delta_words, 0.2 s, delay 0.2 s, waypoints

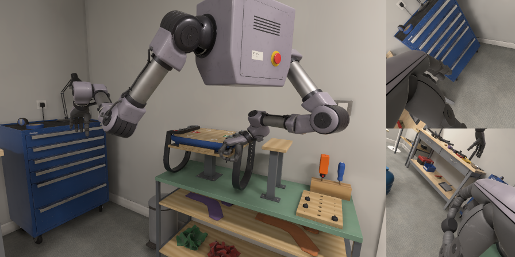R 162 314 949, -31 95 -10, -95 -31 3, 10, tips 16 27 108, 22 61 110, 5 43 68, -12 41 61, -27 38 55. L -514 198 994, 0 100 0, 56 0 -83, 96, tips 15 12 123, 26 -105 124, 5 -106 125, -16 -106 122, -40 -102 103. Base. Camera 1263, 0 17 99, 100 -2 0

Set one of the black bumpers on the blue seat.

R left 83 up 84 away 100 tipnear 4 ccw 4 tipleft 2 close 4t501502499i500497498m500500500r500500501l500500500 L right 0t500500500
